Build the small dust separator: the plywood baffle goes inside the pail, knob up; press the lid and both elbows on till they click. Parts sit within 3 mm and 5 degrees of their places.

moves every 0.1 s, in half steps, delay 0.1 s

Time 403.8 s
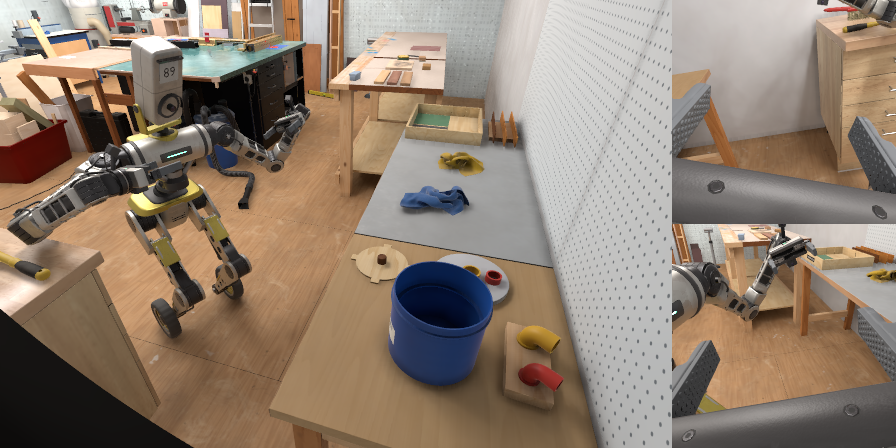C534 R379613497551507586585478451110e288644463 L444625590465507407414536535110e426682653

hold
R500498500 L500498500
R500490500e500490500 L500490500e500490500
R500480500e500478500 L500480500e500480500
R500470500e500470500 L500470500e498470499
R500462500e500462500 L500462500e498462499
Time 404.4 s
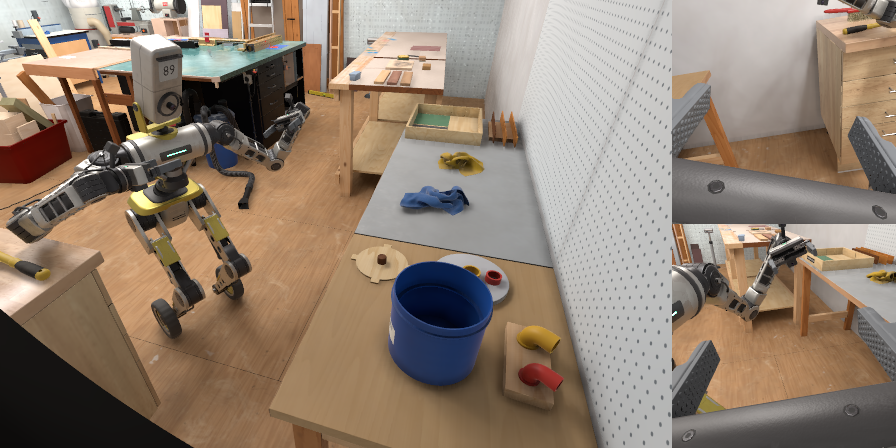C534 R379610497551507586585478451110e289640463 L444622590465507407414536535110e426678653

R500454500e500456500 L500454500e502456501
R500448500e503454499 L500448500e506452502
R500450500e503456499 L500450500e506452502
R500456500e500460500 L500456500e502458501
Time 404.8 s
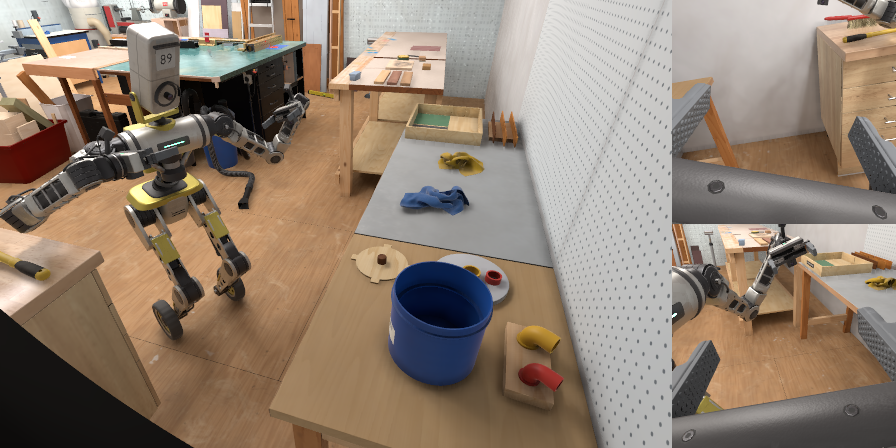C534 R379599497551507585584478451110e289630463 L444611590465507407414536535110e427667653

R500464500e500462500 L500462500e498462499
R500462500e500460500 L500462500e498462499
R500460500e500460500 L500460500e500460500
R500460500e500460500 L500460500e500460500
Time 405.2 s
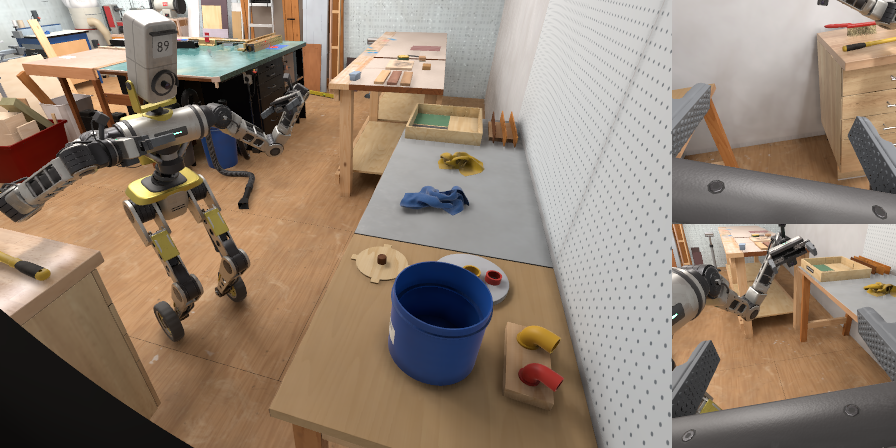C534 R379591497551507586585478451110e289621463 L444602590465507407414536535110e427659653

R500460500e500460500 L500460500e500460500
R500460500e500460500 L500462500e498462499
R500458500e500458500 L500460500e500460500
R500462500e500460500 L500460500e500460500
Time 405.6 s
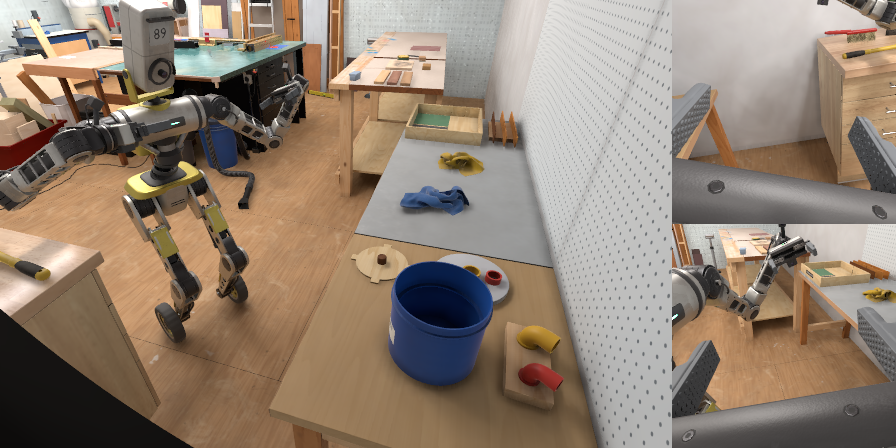C534 R379582497551507585584478451110e289612463 L444594590465507407414536535110e427650653

R500464500e497462501 L500462500e498462499
R500462500e498460499 L500462500e498460499
R500458500e500458500 L500460500e500460500
R500458500e500460500 L500458500e500460500
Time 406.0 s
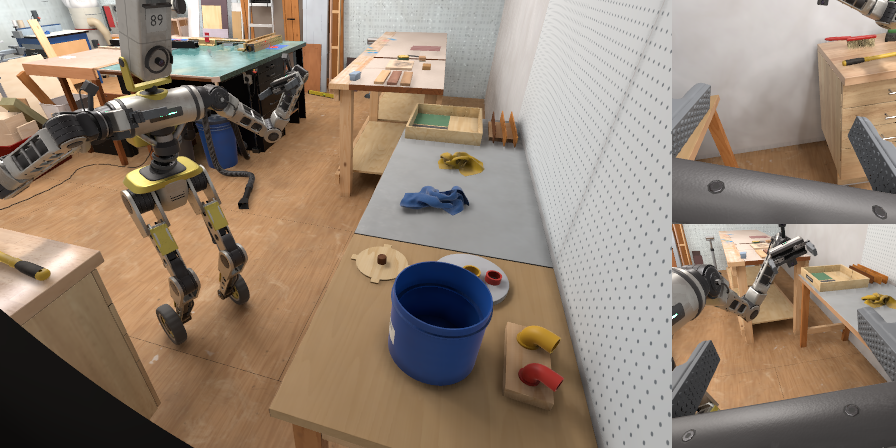C534 R379573497551507586585478451110e289604463 L444585590465507407414536535110e427641653

R500458500e500460500 L500458500e500458500
R500458500e500458500 L500458500e500458500
R500460500e500458500 L500460500e500460500
R500462500e500460500 L500462500e500460500
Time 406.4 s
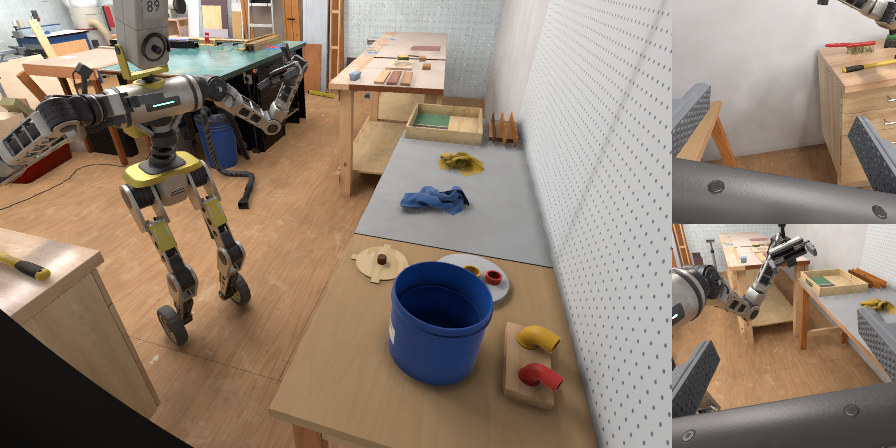C534 R379564497551507586585478451110e289595463 L444576590465507407414536535110e427632653

R500462500e500460500 L500460500e500460500
R500464500e497462501 L500462500e498462499
R500470500e495464502 L500470500e493468497
R500480500e495472502 L500482500e493478497
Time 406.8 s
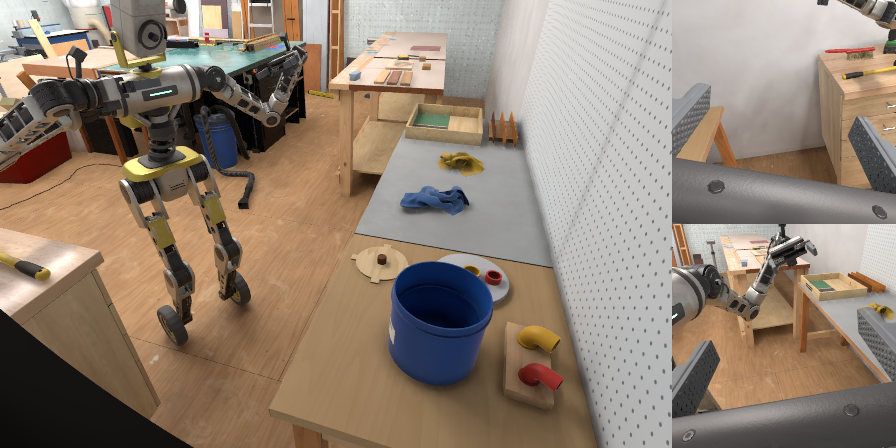C534 R379556497551507586585478451110e289586463 L444568590465507407414536535110e427624653

R500490500 L500490500
hold
hold
hold
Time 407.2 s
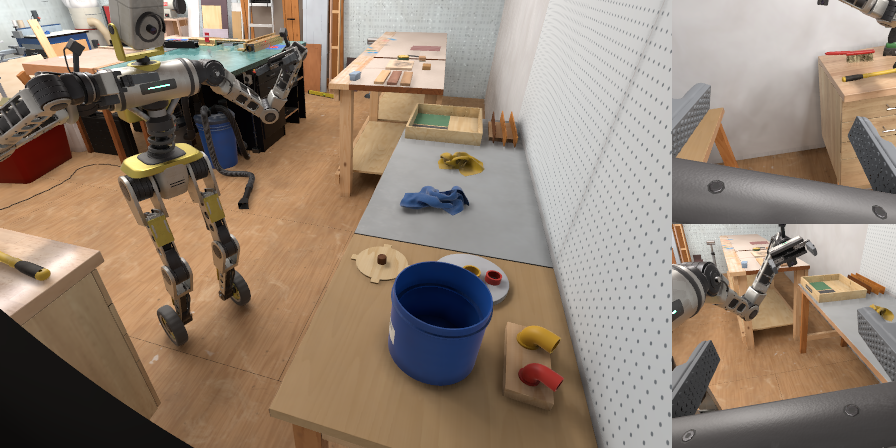C534 R379554497551507585585479451110e288585463 L444566590465507407414536535110e426623652

hold
L500500500
B506500500
B519500500
B535500500
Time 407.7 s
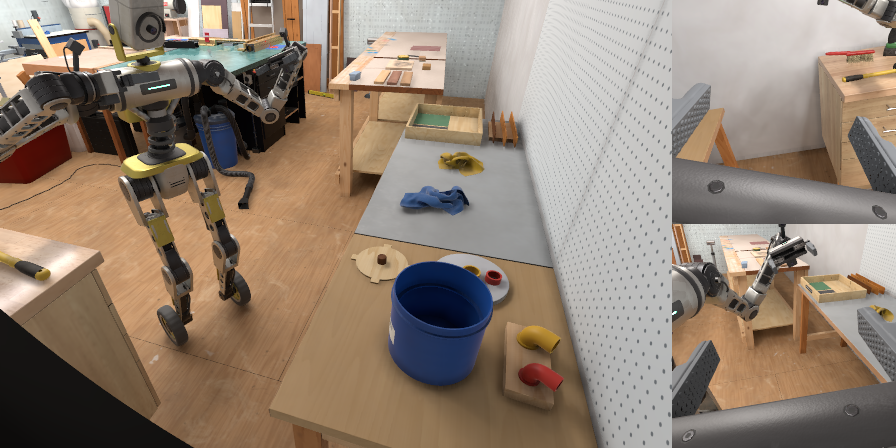C534 R380554497551507585584478451110e291585461 L445566589465507407414537535110e429623650

B547500500
B552500501
B549500501
B539500500
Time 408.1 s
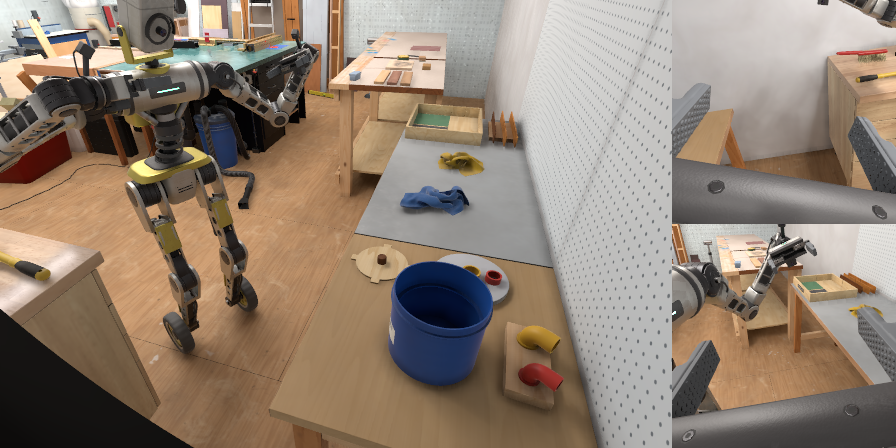C534 R395554482551507586585479451110e306585446 L460566575465507407414536535110e444623636

B524500500
B509500500
B504500497
B510500493
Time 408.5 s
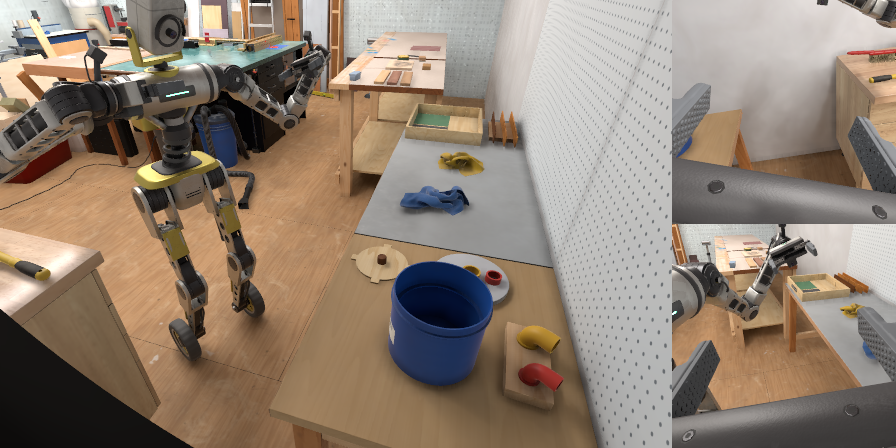C534 R402554476551507586585479451110e311585441 L467566568465507407414536535110e449623631

B520500488
B528500484
B535499480
B542499477
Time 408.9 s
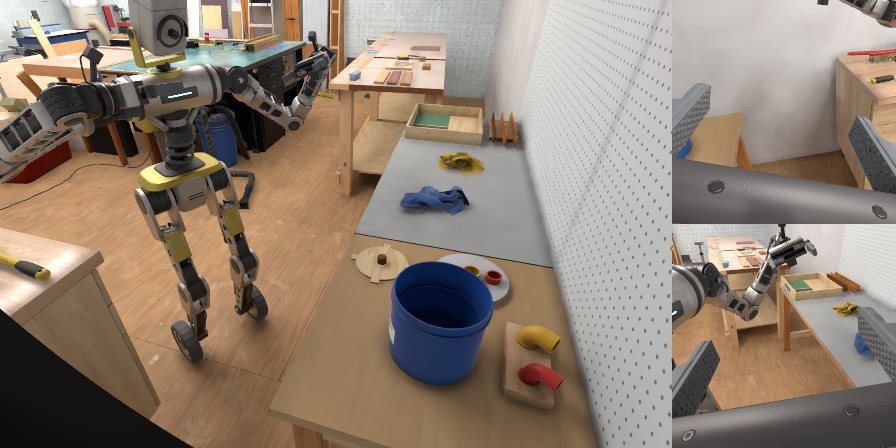C534 R405554468555507583582478448110e313585436 L474566558461507408415536539110e460623619

B548499474
R502502496 B554499471
L501500498 B558498468
B562498465
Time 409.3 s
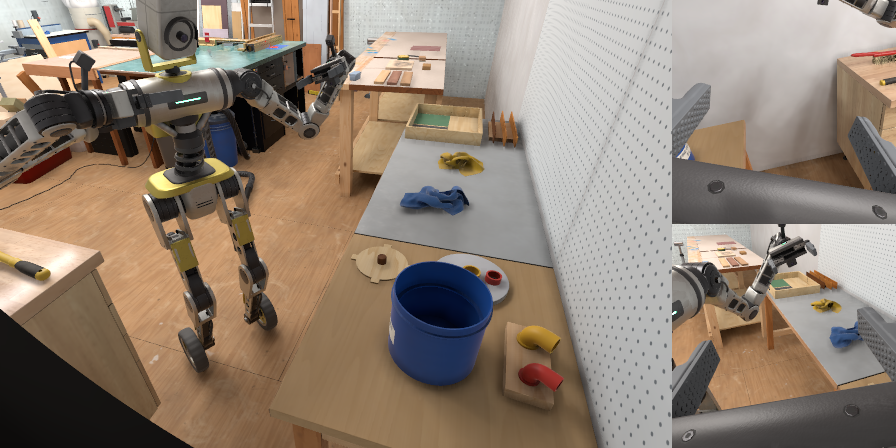C534 R412554449561507579578478441110e318585424 L488566533454507412419536545110e481623593

B565498463
B568498462
B570497461
B571497460
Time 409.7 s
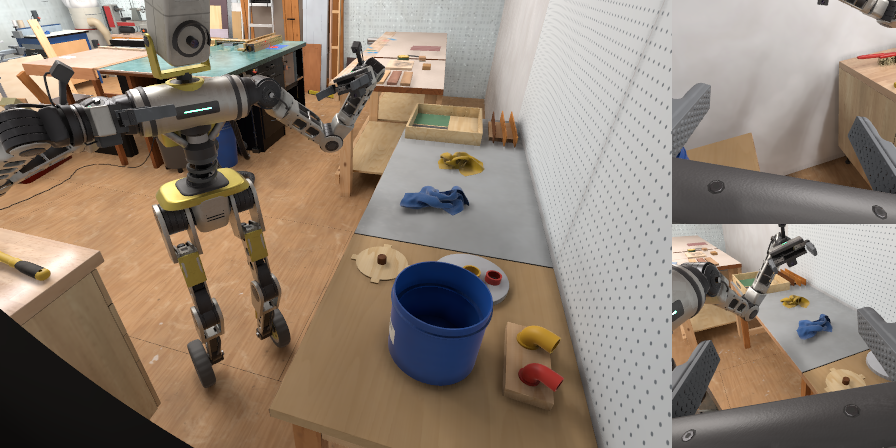C534 R418554422570507571571478433110e323585408 L504566497444507418424536554110e503623557

B571497460
B571497460
B570497461
B567498462
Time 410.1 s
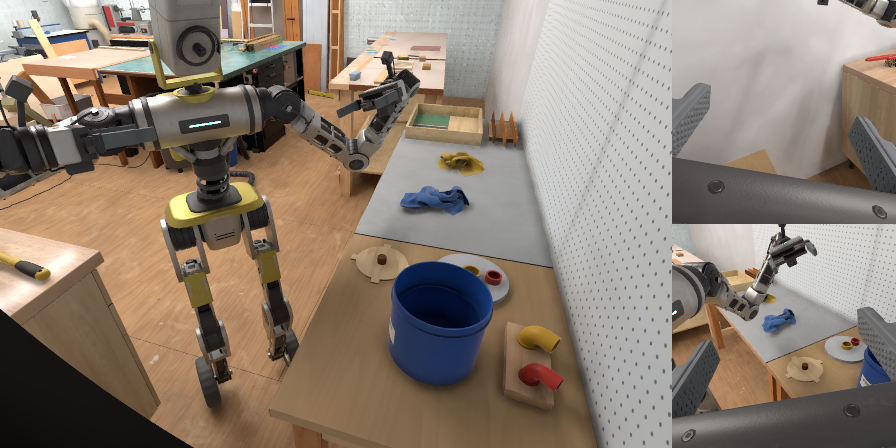C534 R422554393578507562562478425110e325585390 L516566457434507425432536563110e523623517

B564498464
B561498466
B557498468
B551499471
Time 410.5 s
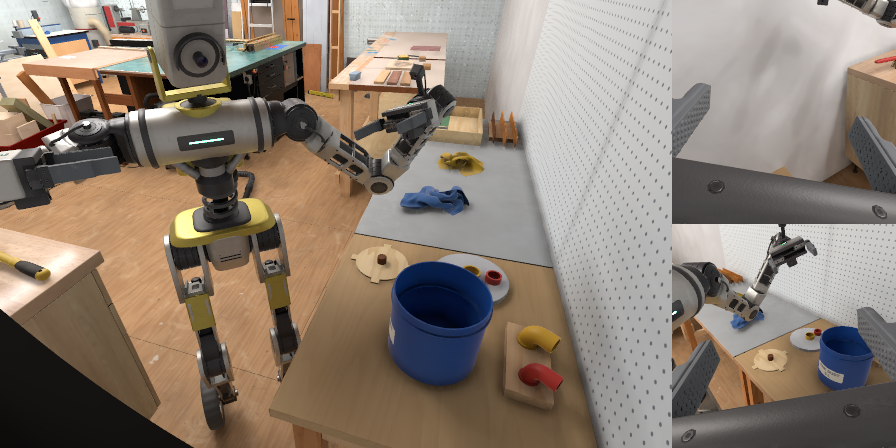C534 R422554367584507553554478418110e326585375 L522566420426507433439536570110e536623480

B546499474
B540499478
B533499481
B526500485
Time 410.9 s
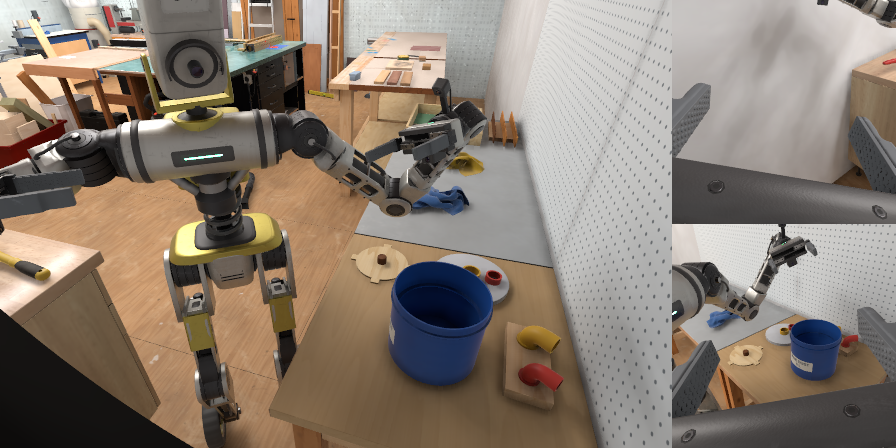C534 R421554348588507547547479414110e325585365 L525566394422507438444536575110e542623455

R500498504 B519500489
B511500494
B504500499
B500500510
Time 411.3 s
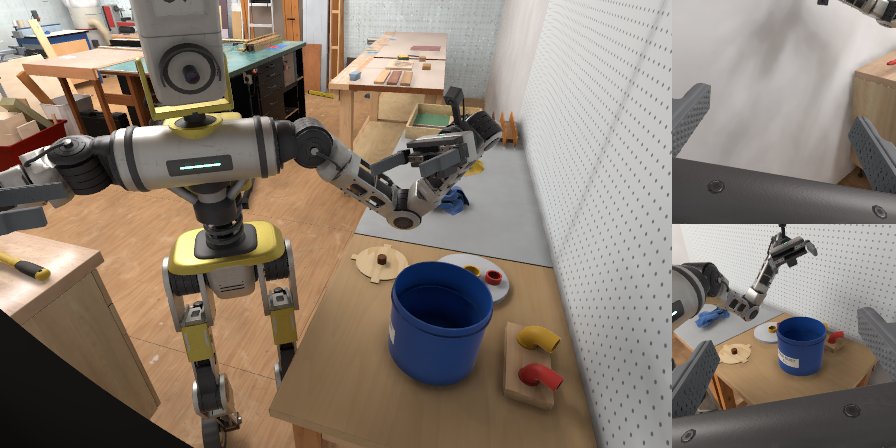C534 R420554342589507544545479413110e325585362 L525566384420507441447536576110e544623447

B499500526
R503500499 L504500502 B500500543
B501500556
L501500503 B501500564
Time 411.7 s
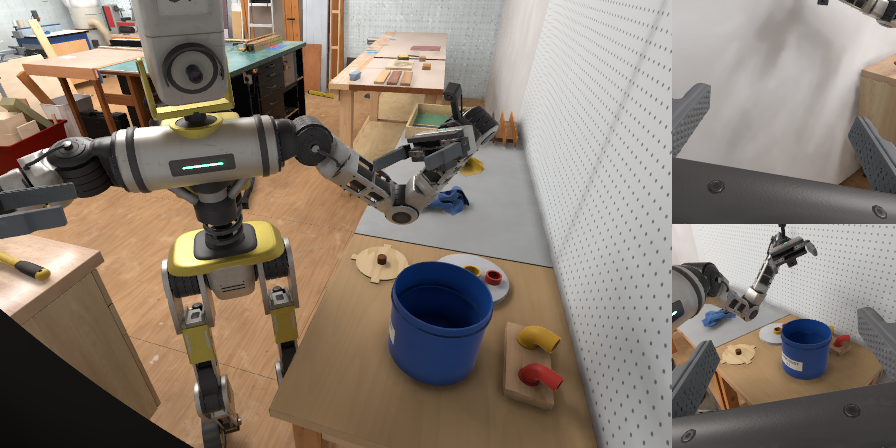C534 R429554342585507552553478418110e335585350 L530566394426507433440536571110e542623461

R502500501 B500500567
B500500564
B500500556
B500500543
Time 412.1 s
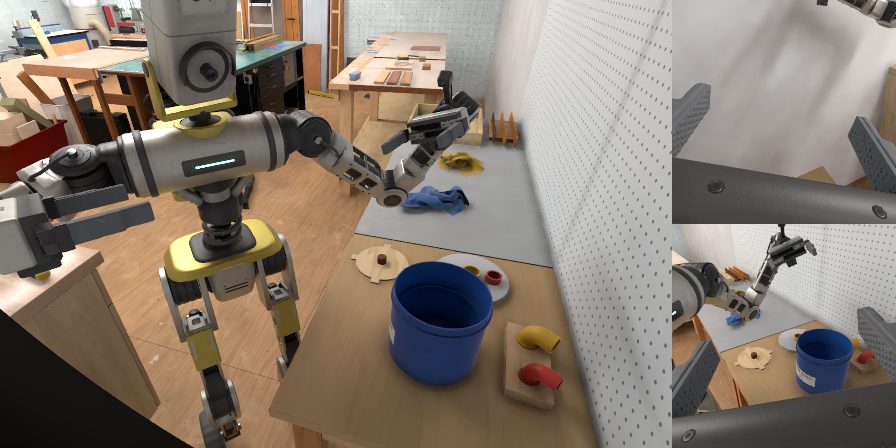C534 R448554343573507568568478430110e354585334 L536566415440507420427536558110e535623482

R498500499 B500500527
R496500498 L499500497 B500500511
hold
hold
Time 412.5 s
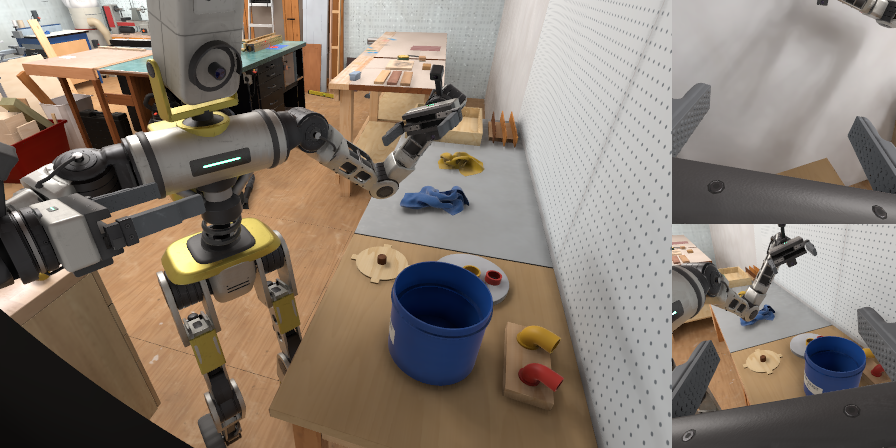C534 R454554345568507573573478435110e359585330 L538566422446507416423536552110e533623487

hold
hold
L500520506507494499497
L499544513512488496490
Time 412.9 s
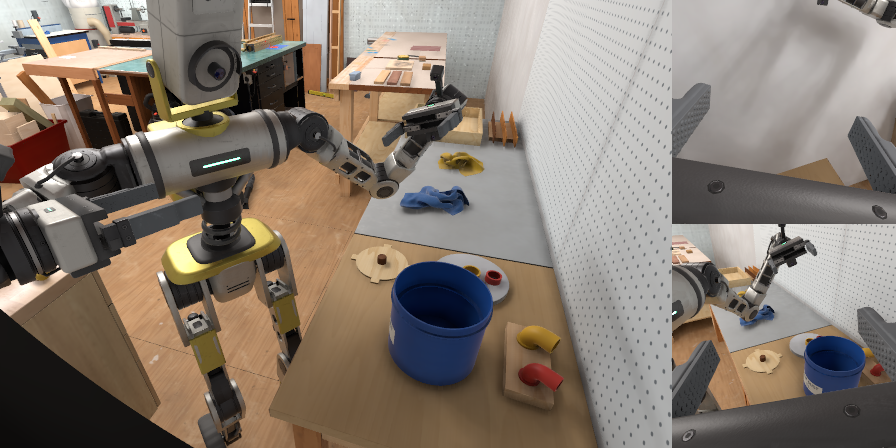C534 R454554345568507573572478434110e359585330 L538566422446507416423536552108e532623487

L501568520519482495500
L501582524524478495494
L500588528526478495500e438524542
L501586530527478496494e431512558
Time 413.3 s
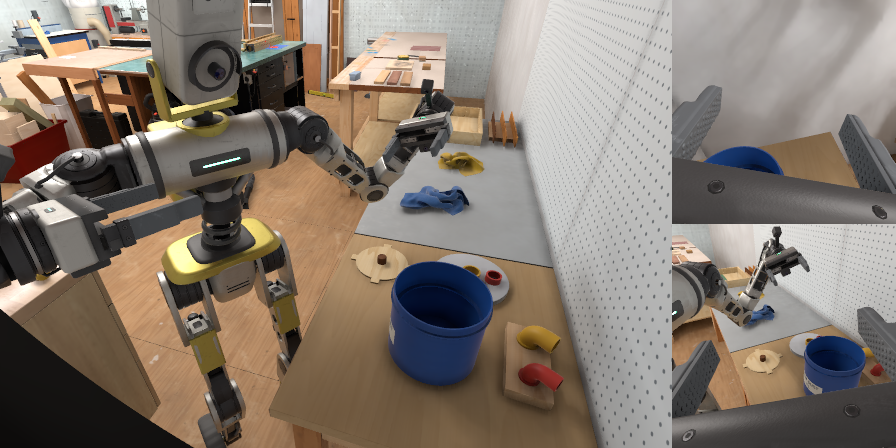C534 R454554345568507573572478434110e359585330 L538582426459522411417532546094e521630493

L500586532529476497500e424500564
L499586534527476496494e422500555
L498586536527476498500e418494553
L499584539528476500493e420494543
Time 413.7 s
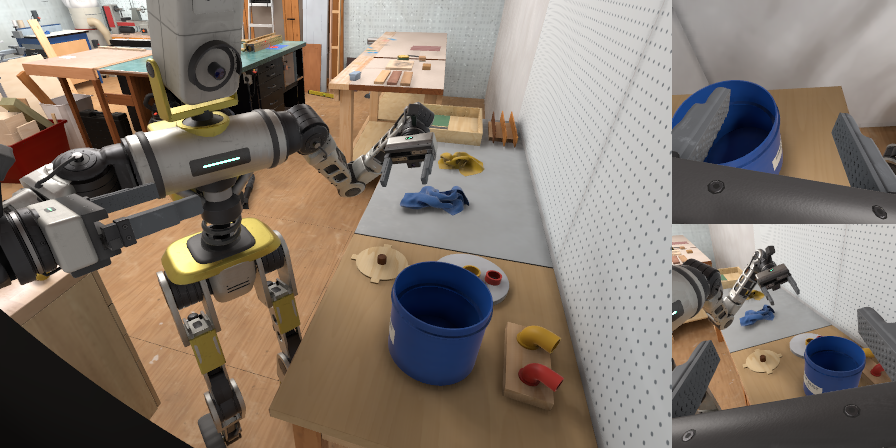C534 R454554345568507573572478434110e359585330 L537601434476541412410525536082e504630505

L499582540528478500500e425498526
L498582542527478502494e424494523
L497582544527476502500e424490523
L496582546527476502494
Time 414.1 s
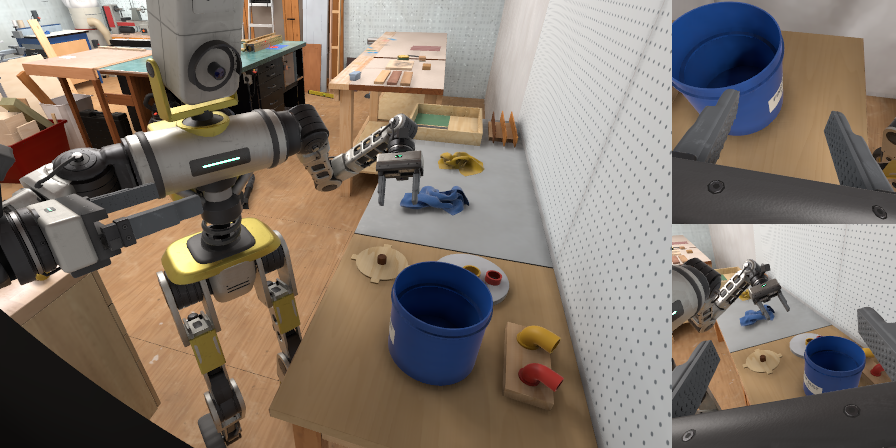C534 R454554345568507573572478434110e359585330 L537619443491558419405518524069e487628511

L496580548528476505500
L496578548527476507500
L495576550527476507500
L494576552526476506500
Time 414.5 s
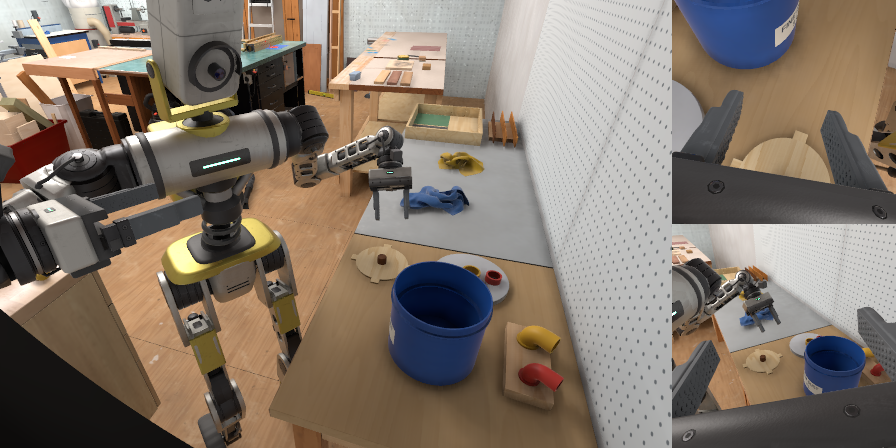C534 R454554345568507573572478434110e359585330 L536636453502573432401511509063e473627512

L493576553525476508500
L491576555526476511500
L491574555526476511500
L491572550524478510500
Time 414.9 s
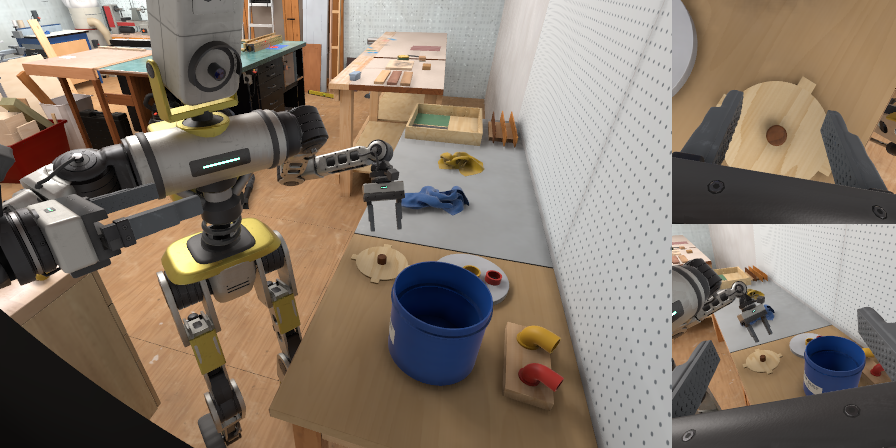C534 R454554345568507573572478434110e359585330 L534653465507585448400504493063e462625511

L495560535520482508500
L496544520514486508500e494506489
L499524508
L499508502502498501500
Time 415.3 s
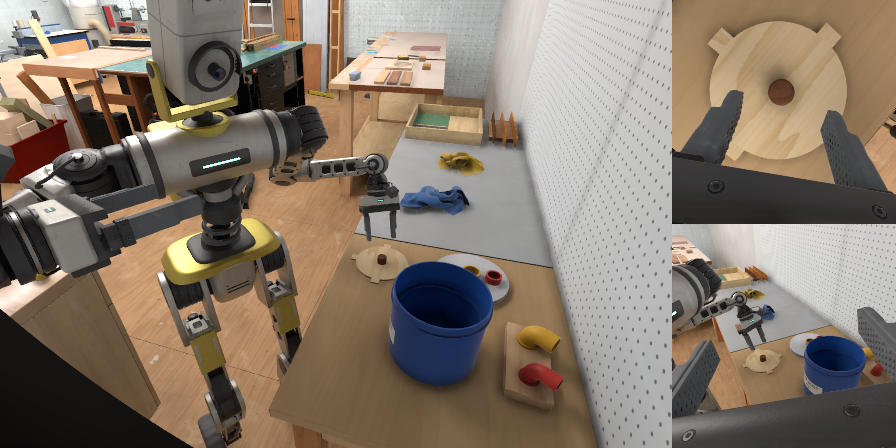C534 R454554345568507573572478434110e359585330 L533664472508592461402500480063e460626509

hold
hold
L503520493
L504542484
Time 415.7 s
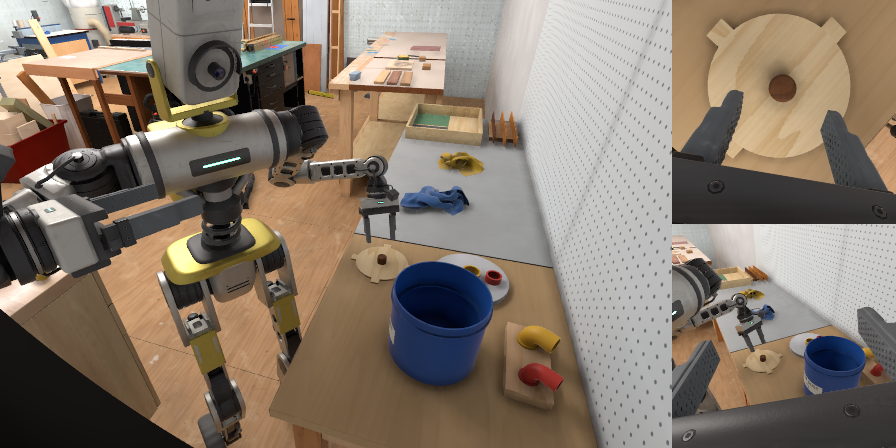C534 R454554345568507573572478434110e359585330 L533665472508592461402500480063e460626508

L506552481
L506550481503500499500
L504542484
L503534488
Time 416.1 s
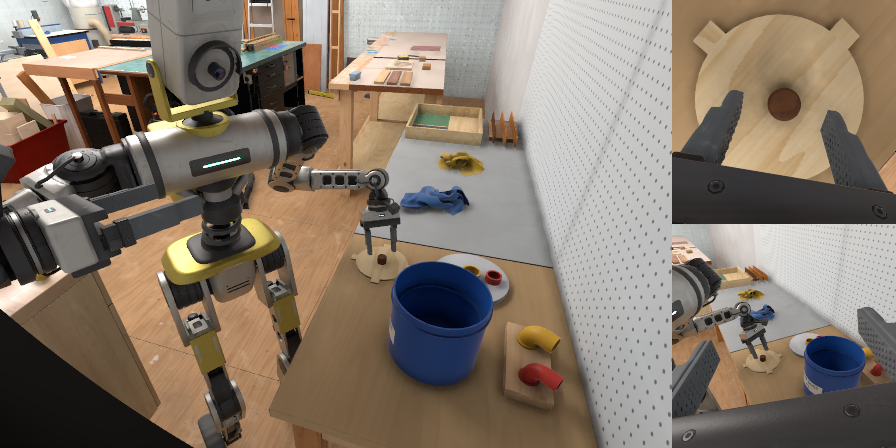C534 R454554345568507573572478434110e359585330 L534676467508592462402500480063e460629505

L502520494
L501506498
hold
L500498500500500500460
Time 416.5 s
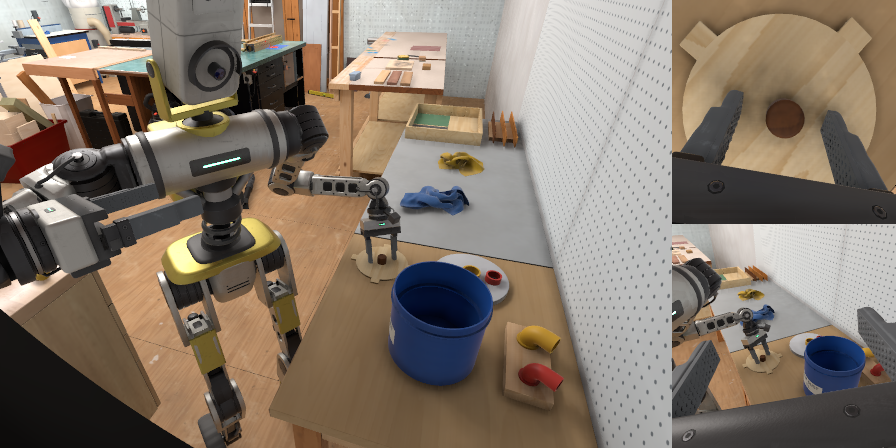C534 R454554345568507573572478434110e359585330 L535680466508592462402500480063e460630504

L500500500500500500460
L500500500500500500460
L500500500500500500490
L500500500500500500490
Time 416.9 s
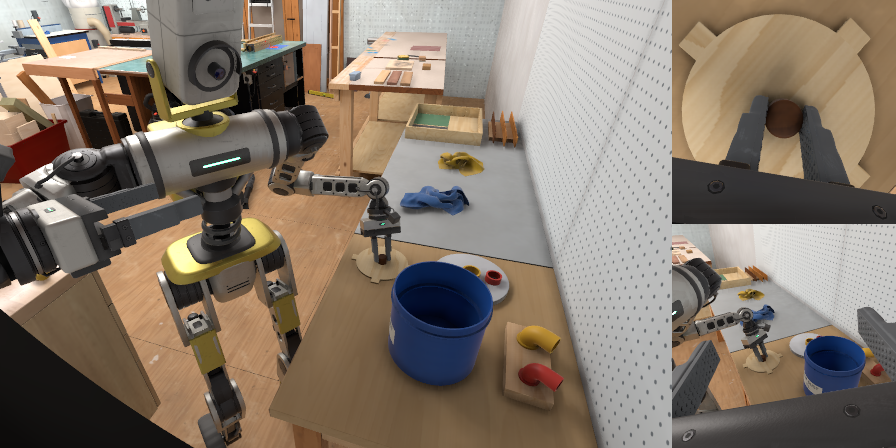C534 R454554345568507573572478434110e359585330 L535680466508592462402500480026e460630504

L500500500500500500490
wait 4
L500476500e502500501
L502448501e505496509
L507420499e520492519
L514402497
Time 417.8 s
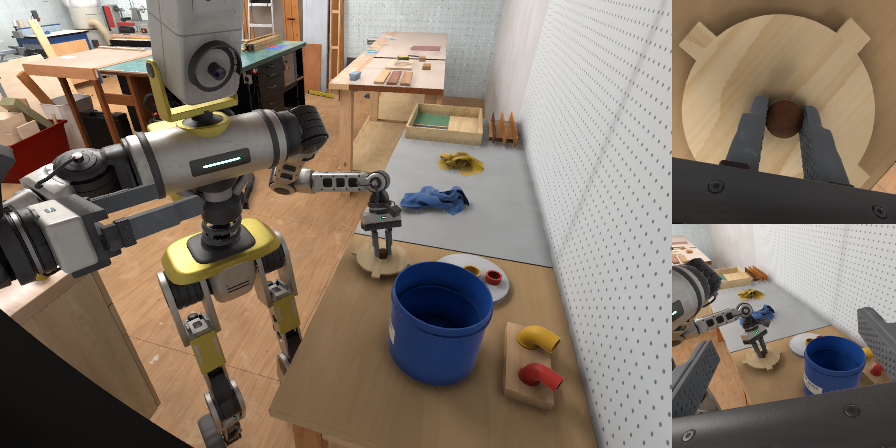C534 R454554345568507573572478434110e359585330 L535669466508592462402501480026e462629506

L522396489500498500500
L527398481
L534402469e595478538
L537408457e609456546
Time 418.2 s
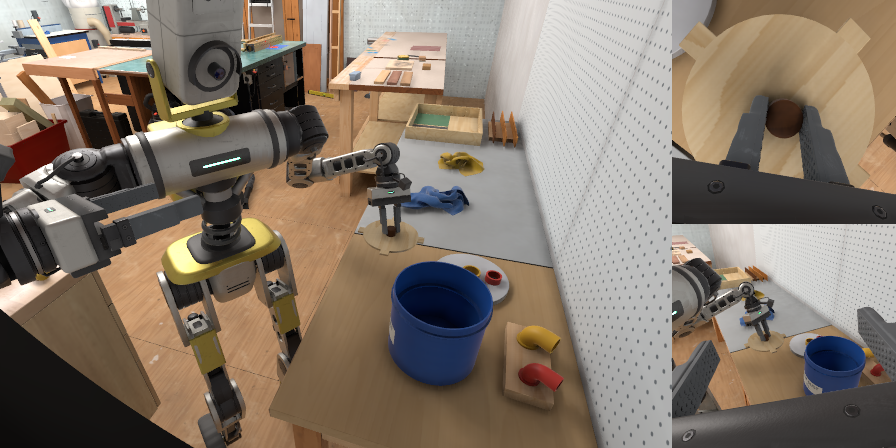C534 R454554345568507573572478434110e359585330 L541647462509592462402501479025e478626513

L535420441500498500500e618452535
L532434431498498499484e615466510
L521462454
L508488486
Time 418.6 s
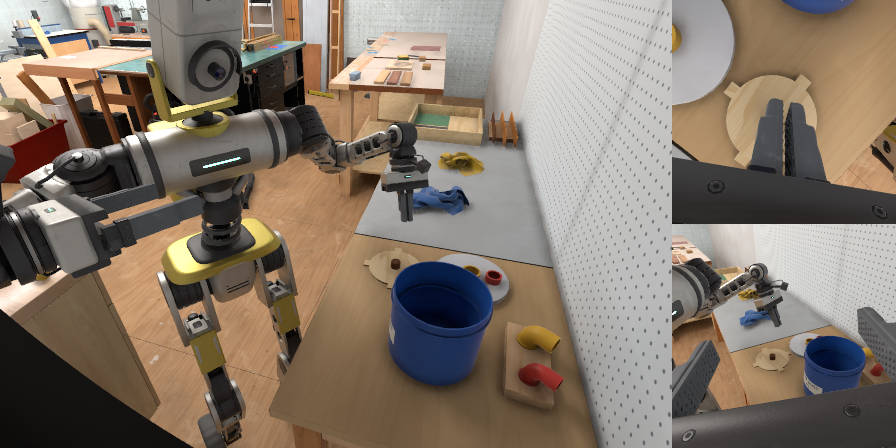C534 R454554344568507573572479434110e359585330 L548633450509592462402501479000e500618517

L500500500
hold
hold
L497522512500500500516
